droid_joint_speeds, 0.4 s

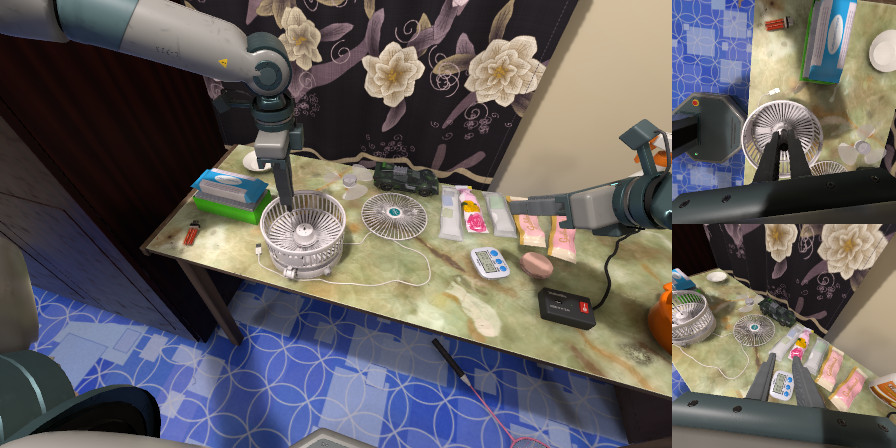R joints 79 59 -78 129 -120 59 40, 617 -187 214, 58 41 -71, 57 -82 0, 30. L joints 121 44 -129 114 -76 67 164, 553 263 171, 0 0 -100, 97 26 0, 14. Torso joints 611. Base. Head 17 48. Camera 130 23 614, 63 20 -75, 30 -95 0

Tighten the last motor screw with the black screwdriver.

[0.00, 0.00, 0.00, 0.00, 0.00, 0.00, 0.00, 0.76, -0.01, 0.00, 0.00, 0.00, -0.01, -0.01, 0.01, 1.00, 0.000, 0.000, 0.000, 0.000, 0.00, 0.00]
